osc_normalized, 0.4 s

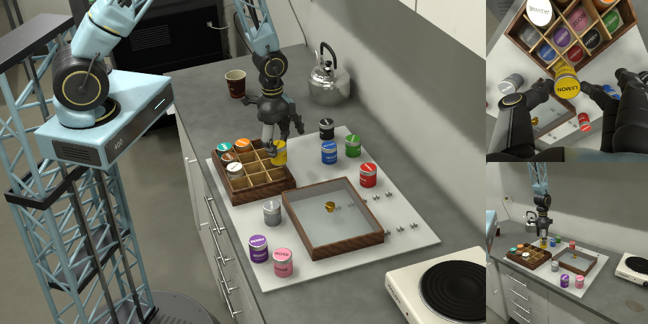R 431 336 154, 0 3 -100, 8 100 3, 43, tips 0 -34 175, 30 95 176, 0 33 178, -30 97 176. Base. Camera 1079 -1110 1204, -39 72 -57, 91 41 -10

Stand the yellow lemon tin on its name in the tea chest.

[-0.002, -0.073, -0.001, 0.000, -0.001, -0.016, 0.62, 0.000, 0.000, 0.000, 0.000, 0.000, 0.000, 0.000, 0.000, 0.000, 0.000, 0.000, 0.000, 0.000, 0.000, 0.000]
